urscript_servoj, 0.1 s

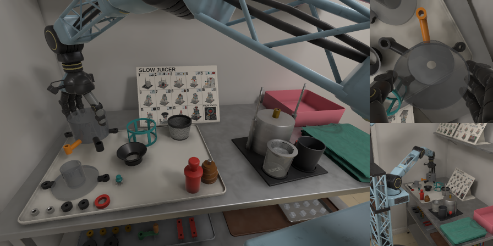R joints -29 65 15 48 -14 68 -6, 807 523 148, 0 0 -100, 69 73 0, 133, tips 0 -79 177, 30 71 179, 0 77 178, -30 71 179. Torso joints 581. Camera 83 333 500, 83 -24 -51, -28 -96 1
servoj([-0.5102, 1.1278, 0.2558, 0.8451, -0.2500, 1.1882, -0.0961])
rq_move(33)
set_thumb([0.000, -0.079, 0.177])
set_index([0.030, 0.071, 0.179])
set_middle([0.000, 0.077, 0.178])
set_ring([-0.030, 0.071, 0.179])
set_torso([0.581])

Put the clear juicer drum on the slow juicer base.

servoj([-0.4709, 1.0160, 0.2620, 0.9594, -0.2380, 1.1923, -0.1103])
rq_move(59)
set_thumb([0.000, -0.065, 0.179])
set_index([0.030, 0.065, 0.180])
set_middle([0.000, 0.064, 0.180])
set_ring([-0.030, 0.065, 0.180])
